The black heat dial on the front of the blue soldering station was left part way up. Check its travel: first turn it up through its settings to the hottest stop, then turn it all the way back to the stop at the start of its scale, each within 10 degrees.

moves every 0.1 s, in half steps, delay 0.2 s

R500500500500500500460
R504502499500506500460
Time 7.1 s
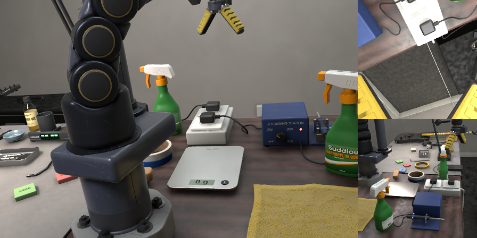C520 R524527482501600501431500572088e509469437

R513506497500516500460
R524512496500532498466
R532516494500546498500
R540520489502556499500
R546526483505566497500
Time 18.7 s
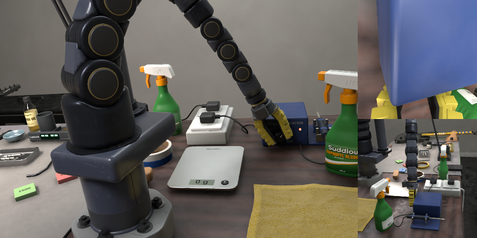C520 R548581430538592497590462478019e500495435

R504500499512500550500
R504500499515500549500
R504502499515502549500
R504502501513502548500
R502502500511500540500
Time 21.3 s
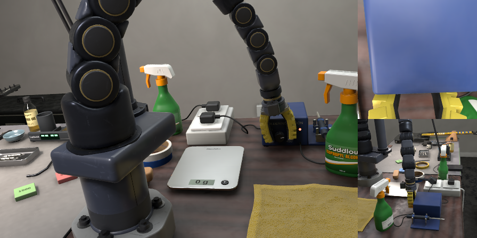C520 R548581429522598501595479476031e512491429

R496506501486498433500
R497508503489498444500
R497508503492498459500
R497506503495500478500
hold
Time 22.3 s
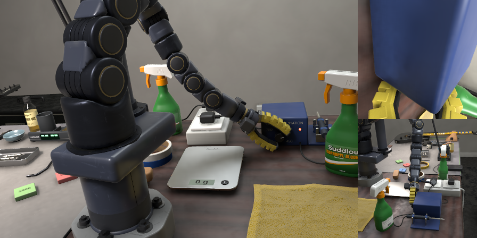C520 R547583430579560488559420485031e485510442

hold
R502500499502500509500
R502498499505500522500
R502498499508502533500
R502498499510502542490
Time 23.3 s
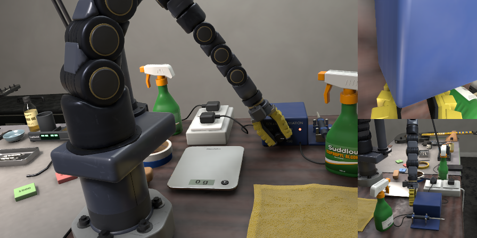C520 R547581430544589495587456478019e496498436

R505498497511502548500
R505498497511502548500
R507500498513500547500
R506500500515500547500
R504500499513502547500
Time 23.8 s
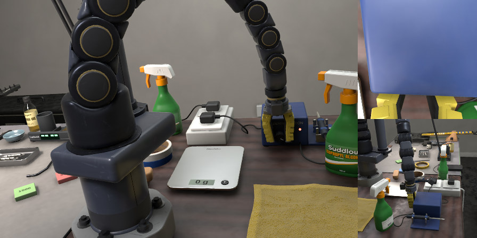C520 R548581430502600506597499475019e520490425

R504500501509502537500
R504500501506502526500
R502500500504500516500
hold
hold
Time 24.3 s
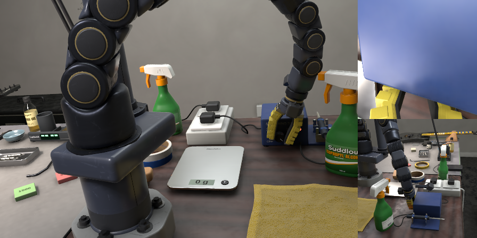C520 R549581429470594515591533477020e540494411

hold
R501500502
Re498506493
hold
Re497508489
R501500502500502494504
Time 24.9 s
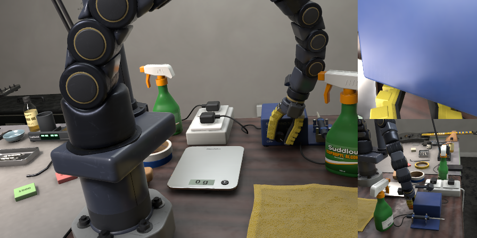C520 R549581429469594516591534477019e541494409

R502500500498502485500
R500500502493500471500e453476546
R498500501489500460500e428474565
R498500501487500452500e415482567
R498502501486498449500e408494564
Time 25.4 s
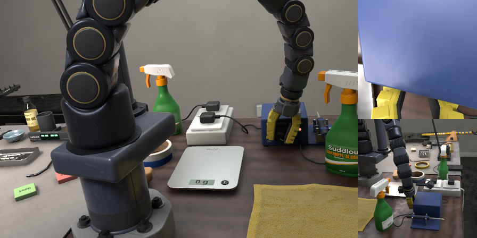C520 R549581429483598512595519476019e534493414

R496502501486498449500
R496502501485500451500
R498504501485500451500
R498504501488498450500
R498504501488498450500
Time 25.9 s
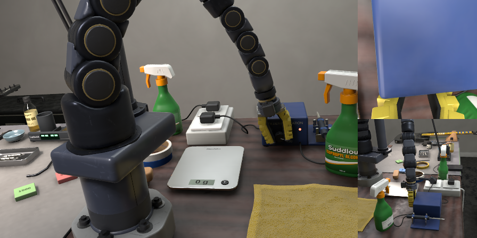C520 R548581430524597500594477475019e510491430

R498504501490498450500
R498506501490498450500
R500506502490498450500e452554525
R499506504490498456500e462552519
R499504504492498467490e474544512
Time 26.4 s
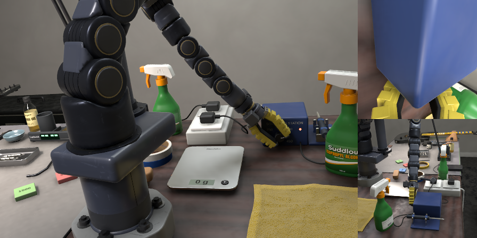C520 R547582430568572490570431481020e488503439

R499504504495498480500
R501504502498498493496
hold
hold
hold
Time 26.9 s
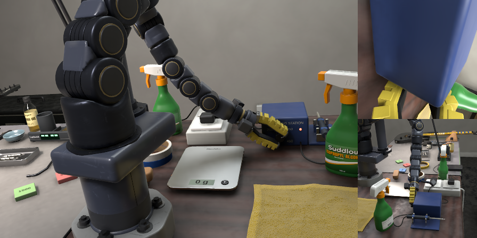C520 R546582430582556487554417486019e482512442

hold
R501502502500498500514
hold
R502502500
R500500500499500504500
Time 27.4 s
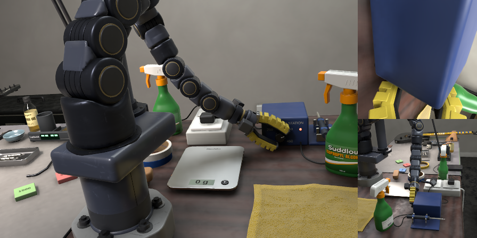C520 R546582430582555488554417486031e482512442

R500500500503500513500
R500498500506500524500
R502496499508500541500
R502494499512500552500
R503494497513502557500
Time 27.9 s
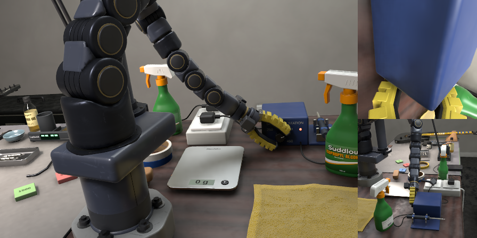C520 R547582430574566490564425484031e483509441

R503496497512502559500e599434473
R506498500512500559500e625432469
R506500500514500559500
R508498500515500557500
R507498498515500557500
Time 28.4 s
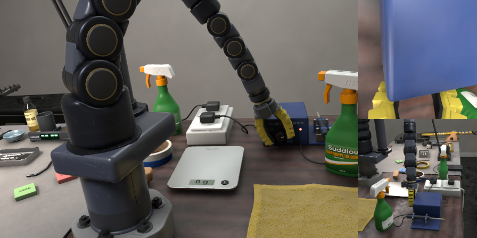C520 R548581430531595499593470477031e504494433

R504502501516500560500
R504504501517500558500
R504504501513500548500
R501504502508500535500
R500504502505500520500
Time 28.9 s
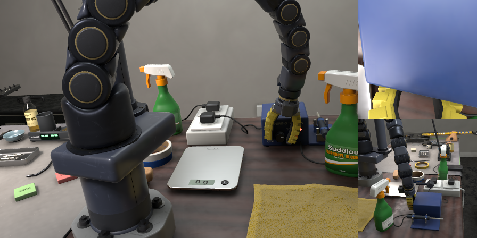C520 R549581429479597513594524477031e533492416

hold
R500500502
hold
hold
hold
R500500500500500500480
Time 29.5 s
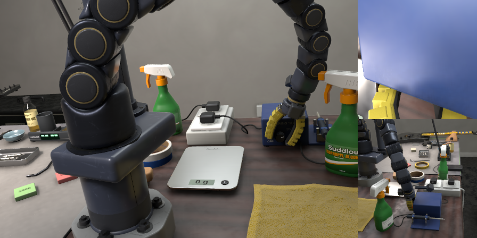C520 R549582429467593516591536478031e542495409

hold
hold
hold
hold
hold
R498502501499500496500
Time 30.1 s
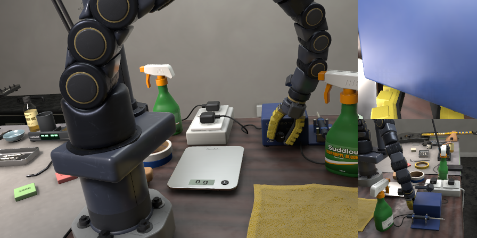C520 R549582429467593516591536478020e542495409

R498502500495500486490
R498500500492500473500
R498500500489500460500
R498498500487500453500
R498498500487498452500
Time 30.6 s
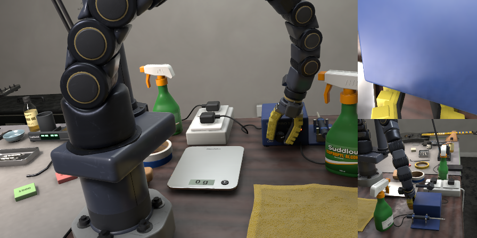C520 R549582429477596513594526477020e536493413

R498498501486498449500e407498559
R496500501486500449494
R496500501488500450500
R496502501488498450500
R496502501488498450500
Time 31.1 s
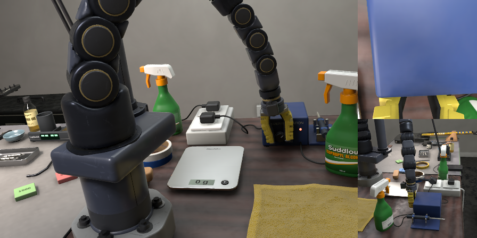C520 R548581430517599502596484476018e512491429

R496502501490498450500
R498504501492498451500e417560520
R498504501490498450500
R497504503491498454500
R497504503492498465500
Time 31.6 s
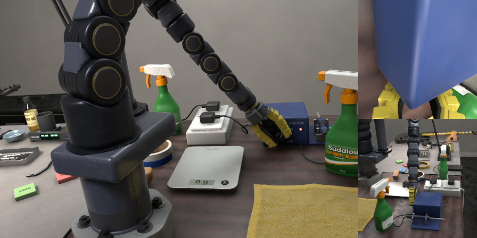C520 R547582430563577492575436481019e488503438

R499502504495498478500e482530506
R499502504498498491500e490516500
hold
R499502504500498500505
hold
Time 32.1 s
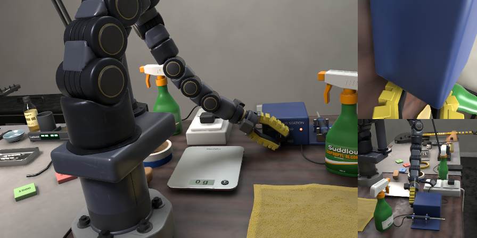C520 R547582430582556487554417486019e482513442

hold
hold
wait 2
Re493502494
R499502504500500502516
hold
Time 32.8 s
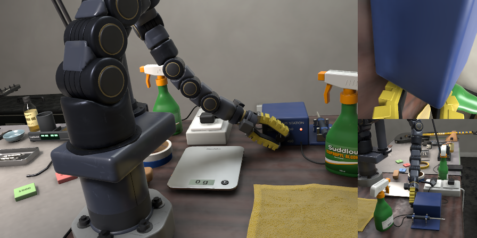C520 R547582430582555488554417487019e482513442

R500500502502498500500
hold
R502500500
R502500500501500511500
R500498498505500522500
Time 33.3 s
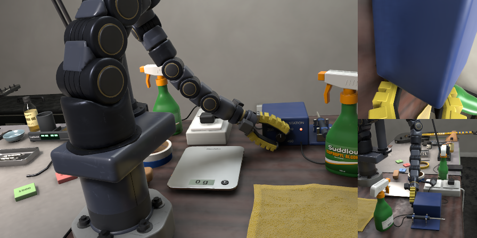C520 R547582430582556489554417487031e480513441

R502496499507500537500
R502496499510500552500
R505496497510502558500
R505498497512502561500
R506498501514500561500
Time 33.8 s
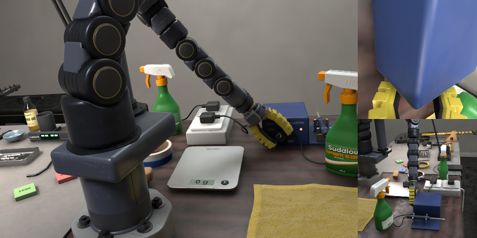C520 R547582430561579493577439482031e485505437

R504498499514500561500
R506498500514500559500
R509500498514500559500
R506502500516500560500
R504504501516500560500
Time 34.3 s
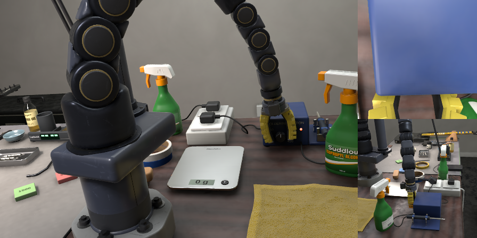C520 R549581430510599505597491477031e516490427

R503504503512500550500
R501504502509500539500
R500504502506500524500
hold
hold
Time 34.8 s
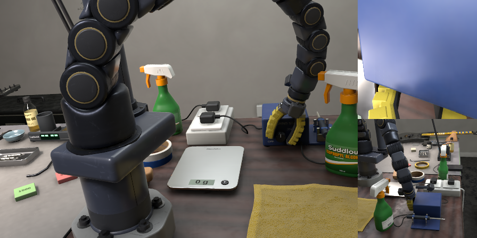C520 R550582429466593515591536479031e542495410

hold
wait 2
R501500502
hold
hold
R500500500500502500479
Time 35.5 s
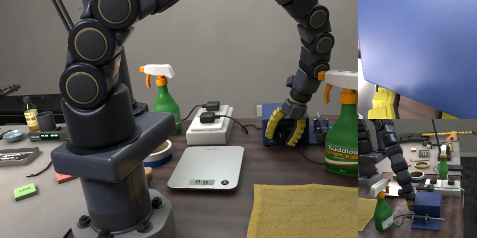C520 R550582430465592516590538479031e544496408

hold
hold
R500500502500500498500
R498500500499500489500
R498500500495500478500
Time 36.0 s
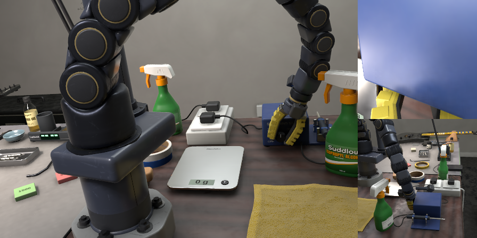C520 R550582430465592517590538479020e544496408

R498498500490498465500
R498498500486498455500
R496498501486500449500
R496498501486500447500
R496500501486498449500
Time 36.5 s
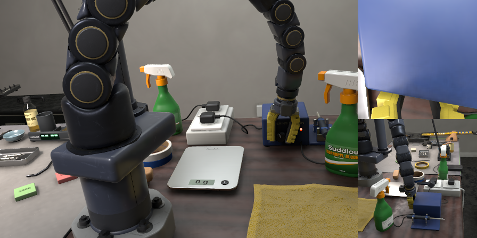C520 R549582430493599509597509477020e530491417

R496500501486498449500
R496500501488498448500
R494500500488498448500
R494502500488498448500
R496502501490498448490
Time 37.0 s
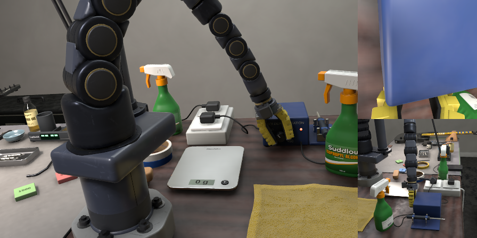C520 R548582430540592497589460479020e504494433

R495502503490498448500
R495504503492498451500
R495504505492498459497e467550518
R497504505493498469500
R497502505496498484496
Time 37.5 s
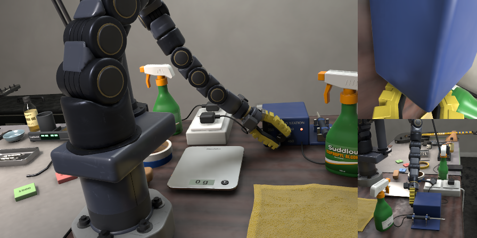C520 R547582430577563489561422485019e486508441

hold
hold
R497502503502498500495
hold
hold
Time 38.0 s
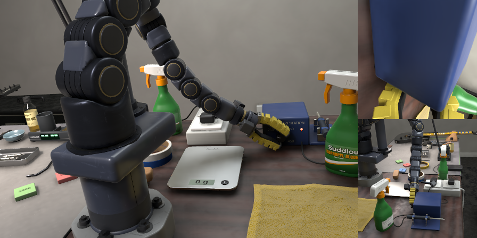C520 R547583430583554488553416487019e483513443

R497500503500498502515
hold
hold
R500502500501500502500
R500500500503500513500
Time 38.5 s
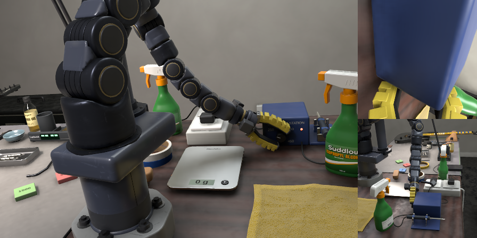C520 R547582431583554489553416488031e482513442

R500498498506500526500
R504496499508500541500e532452481
R504494499509502554500
R505494497510504560500e564442468
R505496497510502560500e597436468
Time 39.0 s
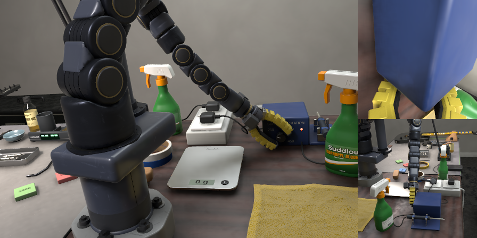C520 R547582430568573492571432484031e485507440

R506498500512500561500e626434465
R506500501516500560500e629448454
R508498502516500560500e617470443
R508500500514500559500
R506502500514500559500
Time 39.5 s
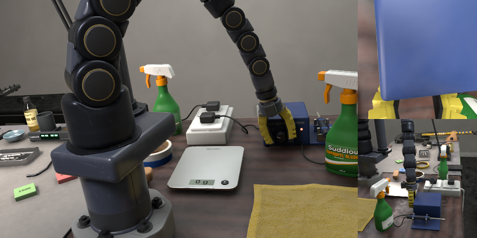C520 R549581430520598502596481478031e511491430

R504504501517500558500
R503504503513500547500
R501504502508500535500
R501502502505500520500
hold
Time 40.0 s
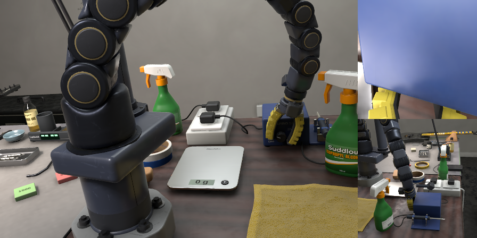C520 R550582430472595514593530479031e538493412

hold
hold
R500500502500502500479
hold
hold
R500500502500500498500
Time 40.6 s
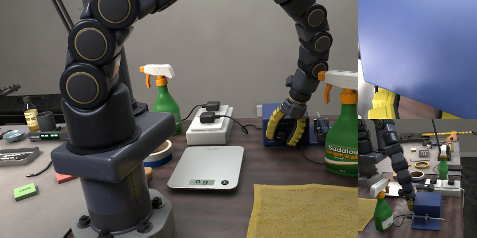C520 R550582430466593515591536479031e543496409

R498500501499500489500
R498500500496498476500
R498500500491498463494
R498498500487500452500
R496500501486500447500
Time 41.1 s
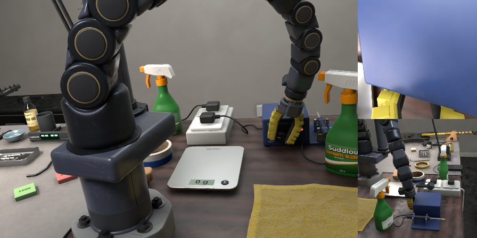C520 R550582430478597513594525478019e538493412

R496500501486500447500
R496500501485498445500
R496500501487498445500
R495502503487498445500
R496502501487498445500
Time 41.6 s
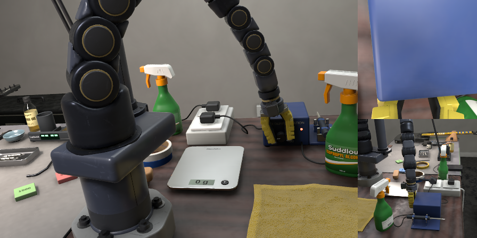C520 R549581430526597500594475478019e512492429

R496502501489498446504
R496502501491498446500
R495504503491498446500
R497504503491496446500
R497504503490496456500e471554517
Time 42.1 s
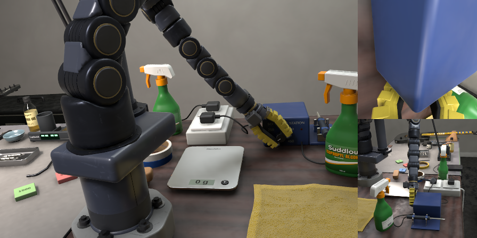C520 R548582430568572491571431483019e488504438

R497502503493498469500
R497502503496498483490
hold
hold
R497500503500498500495
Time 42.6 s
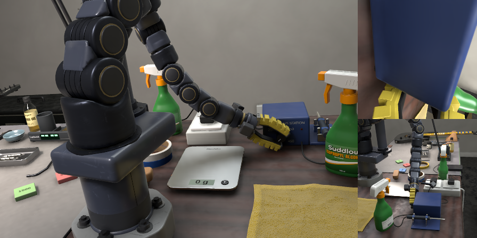C520 R547583430586549488548413489019e482515443

hold
hold
hold
hold
Re491504496
hold
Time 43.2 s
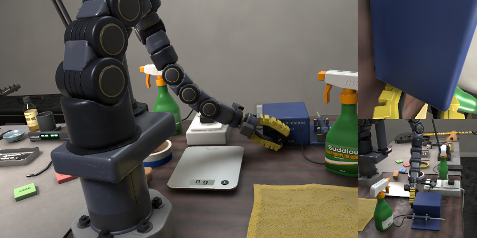C520 R547583430586549488548413489019e482516443

R497500505498500500513e489504493
Re493502496
hold
R500500500
hold
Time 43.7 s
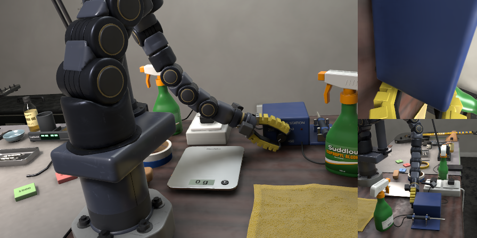C520 R547583431586549488548413489029e481516442

hold
R500500500501500502500
R500500500503500511500e508484500
R502500500506500524500e512472493
R504500499507500537500
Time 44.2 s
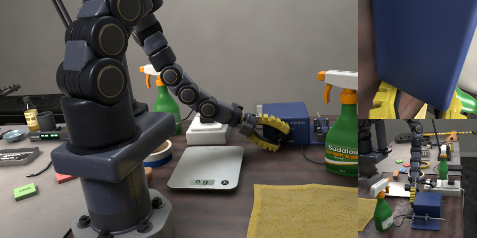C520 R547583431586549488548413489029e480516441

R506498500509500548500
R507498498509502554500
R505496497508502551500
R502496499506500541500
R500492500507500531500e557458487
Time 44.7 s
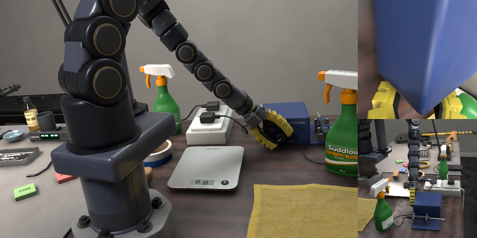C520 R548582431564577493575436483029e488505437

R498492500506500524500e558458490
R499492498505500522500e571454487
R497482497506498526500e577446474
R495460497513498532500e558436459
R494440492517498531500e532432452
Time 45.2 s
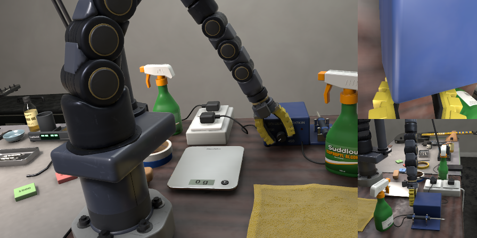C520 R548580430539592498590461480029e506492434

R491430487517498523500e514432452
R491436485513498514500e502440459
R493450488509498506500
R496468493506500501500
R499486498
